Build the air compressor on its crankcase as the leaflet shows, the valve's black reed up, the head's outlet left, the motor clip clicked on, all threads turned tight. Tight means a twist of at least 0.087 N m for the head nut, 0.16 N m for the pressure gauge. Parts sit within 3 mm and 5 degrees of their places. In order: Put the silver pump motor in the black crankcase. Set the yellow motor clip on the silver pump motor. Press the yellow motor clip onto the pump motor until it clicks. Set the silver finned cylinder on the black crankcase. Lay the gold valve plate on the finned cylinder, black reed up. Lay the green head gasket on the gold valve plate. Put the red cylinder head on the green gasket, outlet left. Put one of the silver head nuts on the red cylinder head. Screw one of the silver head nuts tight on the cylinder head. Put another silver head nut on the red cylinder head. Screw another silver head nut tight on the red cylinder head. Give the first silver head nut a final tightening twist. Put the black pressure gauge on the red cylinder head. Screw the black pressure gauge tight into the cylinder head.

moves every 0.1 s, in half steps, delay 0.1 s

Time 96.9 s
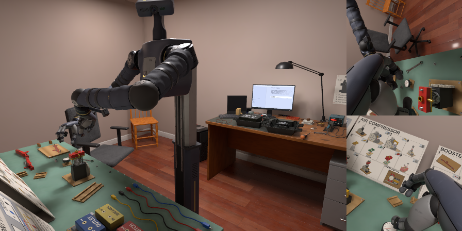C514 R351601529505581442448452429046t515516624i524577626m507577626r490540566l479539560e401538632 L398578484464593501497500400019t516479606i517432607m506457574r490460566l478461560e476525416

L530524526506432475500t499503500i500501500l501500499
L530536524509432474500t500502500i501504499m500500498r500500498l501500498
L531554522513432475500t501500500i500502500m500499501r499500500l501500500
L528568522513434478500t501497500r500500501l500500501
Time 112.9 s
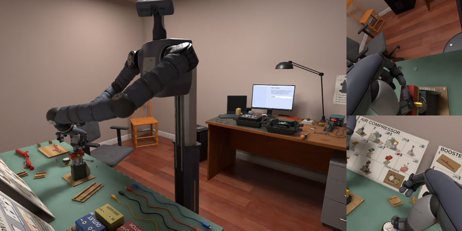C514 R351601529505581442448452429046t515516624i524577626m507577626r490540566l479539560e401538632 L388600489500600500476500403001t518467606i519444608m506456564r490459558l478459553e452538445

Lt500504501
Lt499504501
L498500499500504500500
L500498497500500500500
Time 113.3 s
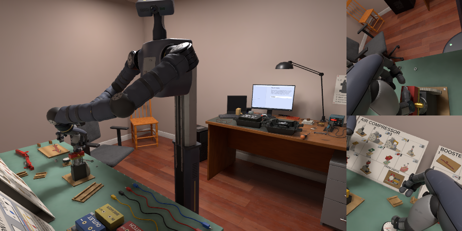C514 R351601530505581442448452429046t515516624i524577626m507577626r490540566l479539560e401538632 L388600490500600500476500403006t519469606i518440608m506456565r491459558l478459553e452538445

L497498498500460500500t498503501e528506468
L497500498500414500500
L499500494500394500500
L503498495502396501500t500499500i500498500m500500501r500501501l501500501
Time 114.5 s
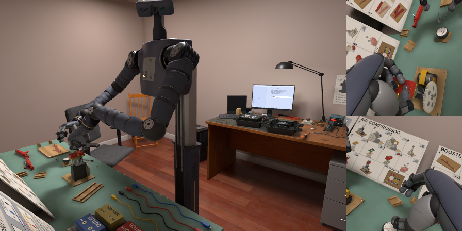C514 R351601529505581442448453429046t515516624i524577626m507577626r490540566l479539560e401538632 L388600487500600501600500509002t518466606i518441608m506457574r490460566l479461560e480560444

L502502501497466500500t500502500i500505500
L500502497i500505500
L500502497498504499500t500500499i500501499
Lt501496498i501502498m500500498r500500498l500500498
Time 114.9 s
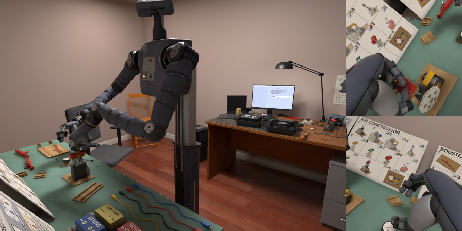C514 R351601530505581442448452429046t515516624i524577626m507577626r490540566l479539560e401538632 L387600488500600500594500534001t517467606i519446608m506457574r490460566l479461560e480565454

L503502500500506500500m500500497r500500497
L500502503500538500500t500495498i500504498m500500497l501500497
L498502503500580497500m500500497r500500497
L498502503500602497500t500495498i501506498m500500497r500500497l501499498
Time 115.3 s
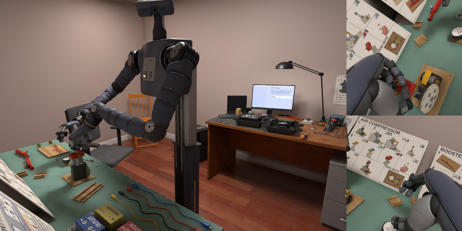C514 R351601530505581442448452429046t515516624i524577626m507577626r490540566l479539560e401538632 L388600488500600499599500513000t517466606i519445607m507457571r491460563l479461557e480564450

L499502502500606500500t501494497i501506497m500500497l500500498
L499502502502602501500i501507497m500500497r500500497l500500498
L499502502503596500500
L500502503503594500500t501493497m500500497r499499497l500499498
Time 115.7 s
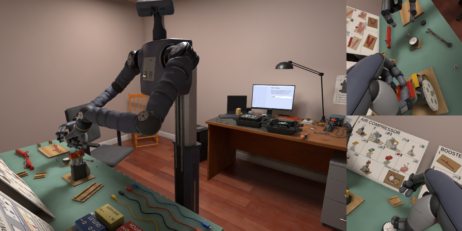C514 R351601529505581442448452429046t515516624i524577626m507577626r490540566l479539560e401538632 L387600488500600499581499441000t517466606i519445608m507457567r491460560l479460554e476552436

L500504503501596498500e440454502
L500504503500598500500
L500504503500604500500m500499498r500499499l500499498
L500504503501608498500t501494497i501506497m500499499
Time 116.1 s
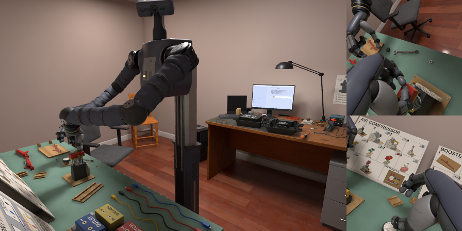C514 R351601529505581442448452429046t515516624i524577626m507577626r490540566l479539560e401538632 L388600489500600499523499403000t517466606i519445608m507457564r490459557l478459553e464542435

L500502503501578498500t500497499i500502499l501500500e437470551
L500502503501536498500t500501500i500499500m500501501r500501501l500501501
L500500503500514500500t499502500i499498500
L502498501t499504501i499496500l500500501
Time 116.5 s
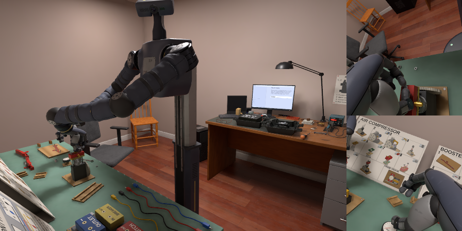C514 R351601529505581442448452429046t515516624i524577626m507577626r490540566l479539560e401538632 L388600489500600500477500403001t518466606i519445607m507456564r490459557l478459552e452537444

L498498499500466500500t499505501i499496500
L497500498498416499500
L498502496500394500500t500502499
L502498497502394501500t500499499i500497500m500500502r500500501l500500501
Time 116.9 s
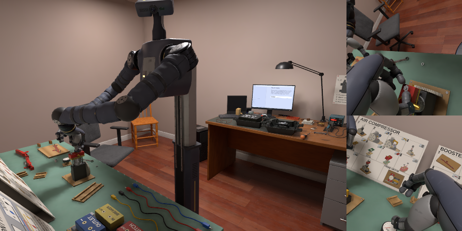C514 R351601530505581442448452429046t515516624i524577626m507577626r490540566l479539560e401538632 L387600489500600499514499401008t518471607i518441608m507457564r490459558l478459553e458540440

L504498498502398501500t500497500m500500506r500500504l501502503e577550481
L500500500502400501500m500500506r500501504e570564508
L498500499502402501500m500500506r500502503l500500502
L500498497499402502500m500500504r500500502l500500502
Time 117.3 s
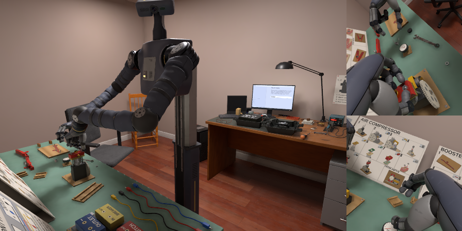C514 R351601529505581442448452429046t515516624i524577626m507577626r490540566l479539560e401538632 L387600488501600500578499437006t518469607i518438608m507457570r490460562l479461556e473549435

L501500498499398502500t500498499i500501500m500499503r500499504l500500504
L501500498499392502500t500495499i500505500
L502502497497386500500
L501502498497418500500t500497500i501505500
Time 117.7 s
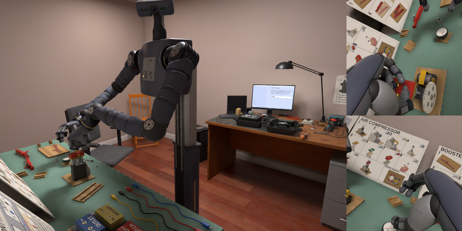C514 R351601529505581442448453429046t515516624i524577626m507577626r490540566l479539560e401538632 L388600488500600501600500509003t518466606i518441608m507456574r490460566l478461560e480561445

L500502500497466500500t500503500i501505500
L498502499t500503500i500505500
L500502497498504499500t500501499i500501499
L501502498500506500500t500496498i500502498m500500499r500500499l501500499
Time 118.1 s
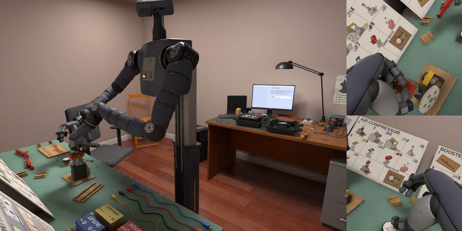C514 R351601529505581442448452429046t515516624i524577626m507577626r490540566l479539560e401538632 L387600488500600500594500534001t517468606i519446608m507456574r490460566l478461560e480565454

L503500500500506500500m500500497r500500497l501500497
L502500501500536500500
L499502502500580500500t501496498i501505498m500500497r500500497l500500497
L499502502500604500500t501496498m500500497r500500497
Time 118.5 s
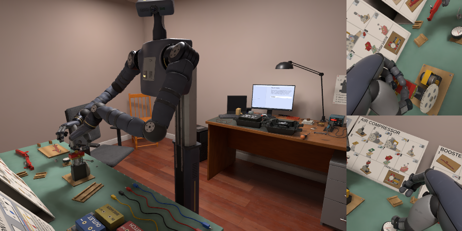C514 R351601530505581442448452429046t515516624i524577626m507577626r490540566l479539560e401538632 L388600488500600499599500513000t517466606i519444607m507456571r490460563l479461557e480564451

L499502502501608498500t501495498i501506497m500500497r500500497l501500498
L498502503501604498500t501494497i501507497m500500497r500500497l501499498
L498502503502598501500m500500497r500500497l501499498
L499502504502596501500t501493497m500500497l500500498
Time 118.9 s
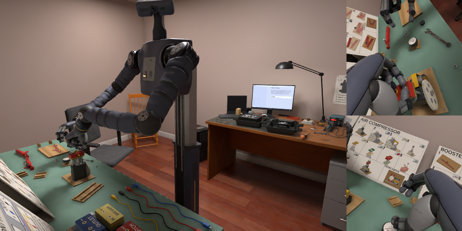C514 R351601529505581442448452429046t515516624i524577626m507577626r490540566l479539560e401538632 L387600488500600499580499440000t517466606i519445607m507456567r490460560l479460554e476552436

L499504504501596498500m500500497r500499498l500500498e439454503
L499504504501598498500m500500497l500499498
L500504503501604498500
L500504503501606498500t501494497i501505497m500499499r499499499
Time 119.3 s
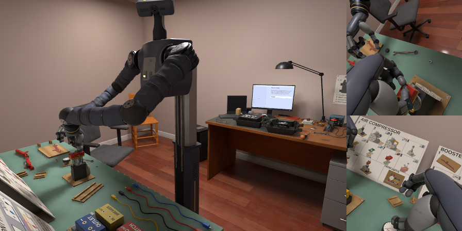C514 R351601529505581442448452429046t515516624i524577626m507577626r490540566l479539560e401538632 L388600489500600499521499402000t517466606i519445608m507456563r491459557l479459552e464542436

L500502503501574498500t500498499i500502499m500500501r499500500
L500502503500534500500t500501500i500499500r500501501l500501501
L500502503500510500500t499502500i500498500
Lt499504500i500496500
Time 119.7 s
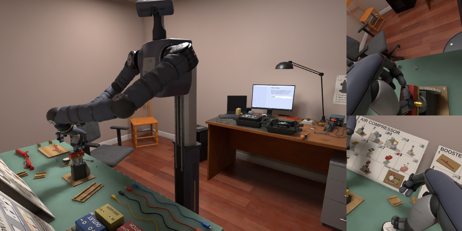C514 R351601529505581442448452429046t515516624i524577626m507577626r490540566l479539560e401538632 L388600489499600500477499403001t519466606i519445607m507456564r490460558l479460552e453538445

Lt499504500i500496500
hold
Lt498503501i499499500
L498500499500504500500t498503501
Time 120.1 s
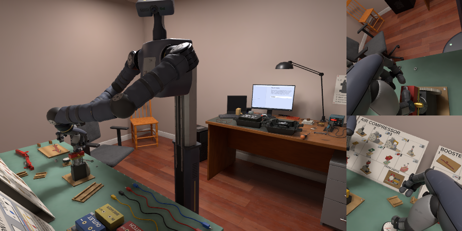C514 R351601529505581442448452429046t515516624i524577626m507577626r490540566l479539560e401538632 L388600490500600500477500403006t519469605i519441607m507456564r490460558l479460552e452538445

L500498497500500500500
L497500498500460500500t498503501e528506468
L497502498500414500500t498502501
L501502496500392500500
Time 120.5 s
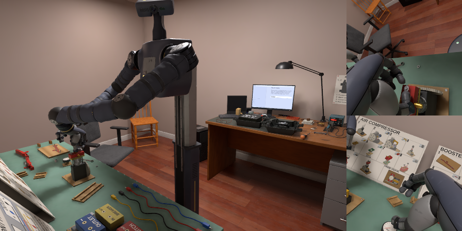C514 R351601530505581442448452429046t515516624i524577626m507577626r490540566l479539560e401538632 L387600489500600499496499400008t517471606i518440607m507456564r490460558l479460552e454538443

L502498497502390501500t500500501i500498500m500500502r500500501l500500501e584546461
L502496497503396502500t501497500m500501505r500500502l501501502e582562492
L501498498502400501500i500498500m499500506r500499504l500501505
L498500499500402500500t501497499m499500506r500500504e551550519
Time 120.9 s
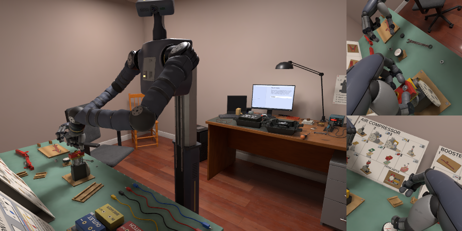C514 R351601529505581442448452429046t515516624i524577626m507577626r490540566l479539560e401538632 L388600488501600500568499427008t517470607i518439607m507457568r490460560l479461554e471548435

L498500499499398502500m500500505r500500504l500500503
L501500498499392502500t500496500i500504501m500500504r500500504l500500503
L502500497499388502500t500495500
L502502497499392502500i501505500
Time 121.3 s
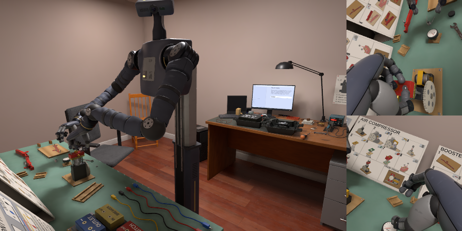C514 R351601529505581442448453429046t515516624i524577626m507577626r490540566l479539560e401538632 L388600488501600500600499494004t518467606i518440608m506457574r490460565l478461559e480559442

L501500498499430502500t500502500i501506500
hold
L498502499497498500500t500501500i500501499
L501502498498504499500t500497498i500502497m500500498r500500499l501499499
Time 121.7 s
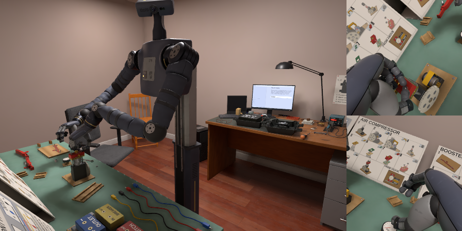C514 R351601530505581442448452429046t515516624i524577626m507577626r490540566l479539560e401538632 L388600488500600501594500534001t517467606i519445609m506456574r490459566l478461560e480566455

L503500500498506499500m500500497r500500497l501500497
L500500500500512500500t500496499i500503499m500500497l501500497
L499502502500550500500t500496499i501504499m500500497r500500497
L499502502500590500500t501495498i501505498m500500497r500500497l500500497
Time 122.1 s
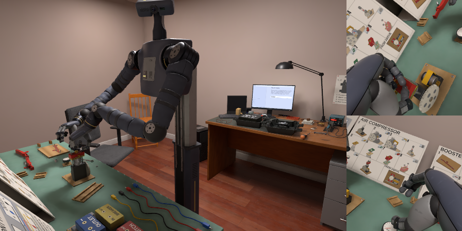C514 R351601530505581442448452429046t515516624i524577626m507577626r490540566l479539560e401538632 L388600488500600500597500525000t517466606i519445607m506456571r491459563l479461557e480566454

L499502502500606500500t501494497i501506497m500500497
L499502502501608498500t501493497i501507497m500500497r499500497l500499498
L499502502503604500500m500500497r499500497l501499498
L499502502502598501500m500500497l501499498
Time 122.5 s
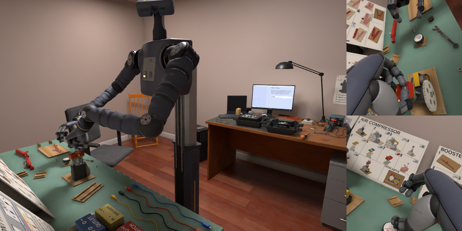C514 R351601529505581442448452429046t515516624i524577626m507577626r490540566l479539560e401538632 L388600489501600499587499450000t517466606i519445608m506456567r490460560l479460554e478555439

L498504503502596501500m500500497r500499498l500499498e446450489
L499504504501600498500e433452509
L500504503501604498500t501492496m500499498r500499498
L499504504501608498500r500499499l500499499
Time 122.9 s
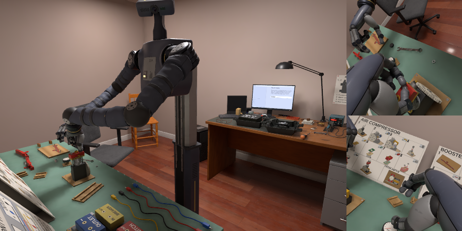C514 R351601529505581442448452429046t515516624i524577626m507577626r490540566l479539560e401538632 L388600489500600499532499405000t517466607i519445608m506456564r490459557l478459552e466544435

L499502504503596500500t501495498i501504498
L499502504503558500500t500499500i500501500m500501501r500500501l500500501
L500502503500524500500t499501500i500499500l500501501
L500500503500510500500t498503500i499497500
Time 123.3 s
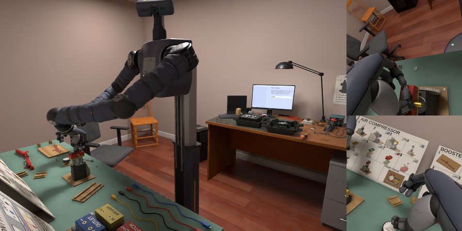C514 R351601529505581442448452429046t515516624i524577626m507577626r490540566l479539560e401538632 L388600489500600500478500403001t519466607i519445608m506456563r490458557l478459552e453539445

L499498502500488500500t498504501i499495500
L494500501500440500500t498504500e542512458
L497502498500402500500t499504500
L501502496500392500500t499503500
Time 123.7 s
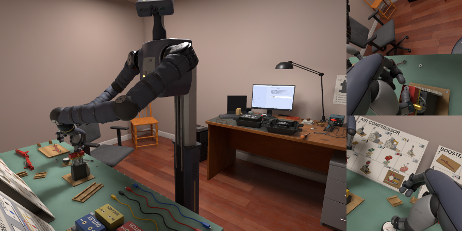C514 R351601530505581442448452429046t515516624i524577626m507577626r490540566l479539560e401538632 L387600489500600499504499400006t517470607i518441608m506456564r490458558l478459552e456539442

L504498498502392501500t500499500i500498500m500500503r500500502l501500502e582556477
R501500498 L502498497502396501500t501497500m500500506r500502503l501502503e579568502
L500500497502398501500i500498500m500500506r500501506l501501505
R499500502 L498498499499398502500m500500506
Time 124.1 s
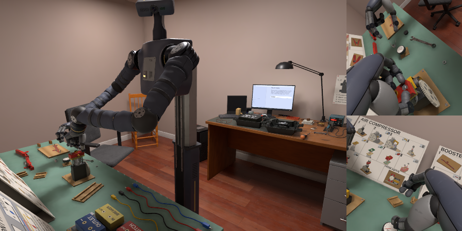C514 R351601529505581442448452429046t515516624i524577626m507577626r490540566l479539560e401538632 L388600488501600500574499432007t517469607i518439608m506457568r490460560l479461555e473549435

R499500502 L500498500499394502500m500500504r500500504l500500503
L500500500499390502500t500495500i500505500m500500503r500500503l500500503
L501504498499384502500
L501502498499408502500t500496500i501505500
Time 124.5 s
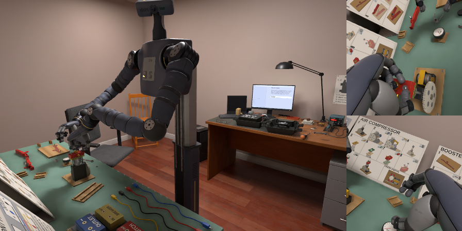C514 R351601529505581442448452429046t515516624i524577626m507577626r490540566l479539560e401538632 L388600488501600501600499504003t518466607i518440608m506457573r490460566l479461559e480561445

L500500500497456500500t500502500i501505500
Li501505500
L500502497498504499500i500505500
L503502500500506500500t500498499i500501499l500500499
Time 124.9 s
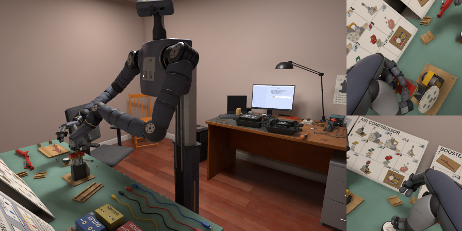C514 R351601529505581442448452429046t515516624i524577626m507577626r490540566l479539560e401538632 L387600488500600500594500534001t517468607i519446608m506457574r490460566l479461560e480566455

L504502501500504500500t500495498i500502498m500500498r500500497l500500497
L502502501500528500500m500500497
L499502502498572499500t500496498i501505497m500500497r500500497l501500497
L499502502500602500500t501495498i501506497m500500497r500500497l501499498
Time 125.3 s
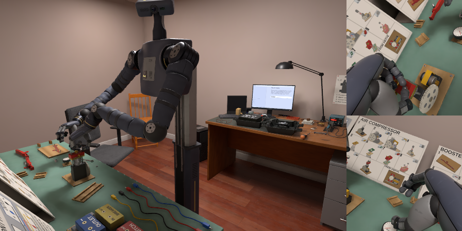C514 R351601530505581442448452429046t515516624i524577626m507577626r490540566l479539560e401538632 L388600488500600500599500517000t517466606i519445608m507457571r490460563l478461557e480565453

L499502502503608500500m500500497r500500497l501499498
L499502502503606500500t501494497i501507496m500500497r500500497l500500498
L498502503500602500500
L499502504500600500500t501493497i502508496m500500497r500499497l500500498
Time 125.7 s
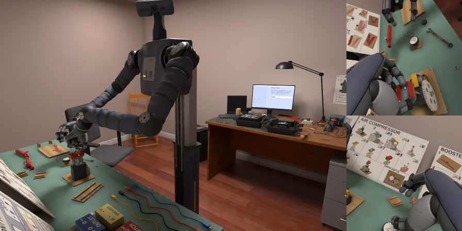C514 R351601529505581442448452429046t515516624i524577626m507577626r490540566l479539560e401538632 L387600489500600499582499442000t517466606i519445608m507456568r490460560l479460554e477554437

L499502504503600500500e438454500
L499502504503602500500m500500497l500499498
L500502503500606500500i500507496m500499498r499499498
L501502506500606500500t501494497i500506497r500499499
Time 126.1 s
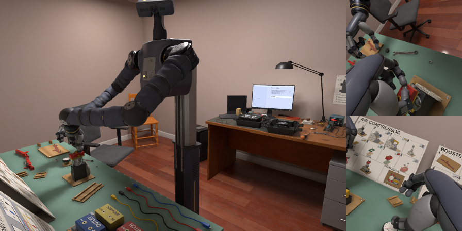C514 R351601529505581442448452429046t515516624i524577626m507577626r490540566l479539560e401538632 L387600489500600499530499405000t517466607i520446608m507456565r490459558l479460553e464544437

L499502504501574498500t500498499i500502499m500500501e438470549
L498502503501534498500t499500500i501500500r500501501l500501501
Lt499502500i501498500r500501501
Lt498504501i501496500
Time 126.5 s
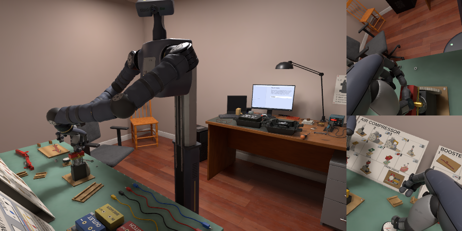C514 R351601529505581442448452429046t515516624i524577626m507577626r490540566l479539560e401538632 L388600489500600500477500403001t519467607i520445608m507456565r490459557l478460552e452538445

Lt498505501i500495500
L499504502
Lt497504500
L498502499500504500500t497504500
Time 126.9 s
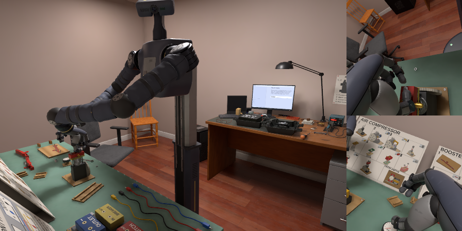C514 R351601529505581442448452429046t515516624i524577626m507577626r490540566l479539560e401538632 L388600490499600500477500403006t519469606i520440608m507456565r490459558l478460553e452538445

L498498499500500500500
L496498499498460499500t496503501
L495502497498414499500
L499502494500392500500t497502500
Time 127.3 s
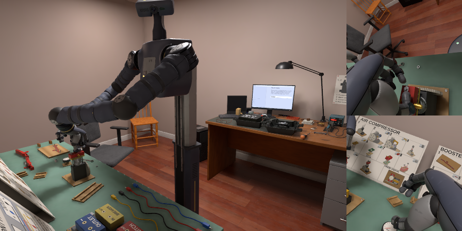C514 R351601529505581442448452429046t515516624i524577626m507577626r490540566l479539560e401538632 L387600490500600499496499400009t517472606i520440608m507456565r490459558l478460553e454539443

L501500496502390501500t499501500e583544463
L501498498502394501500t501496499i499498500m500501504r500500502l500500503e581560493
L501498498502396501500t502495499m500500506r500501506
L500498500500398503500t502496500i498498500m500500506e555554522
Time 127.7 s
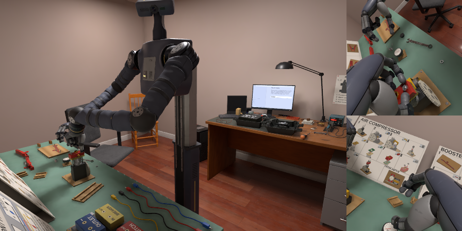C514 R351601529505581442448453429046t515516624i524577626m507577626r490540566l479539560e401538632 L387600488501600499561499421009t515472606i520440608m507457566r490459558l478460553e471549436

L498498499499396502500m500500505r500500504l501500502
L498500499499392502500t501496501i500505500r500500503l501501504
L500502497499386502500t500496500
L501502498499392502500t500496500i500505500
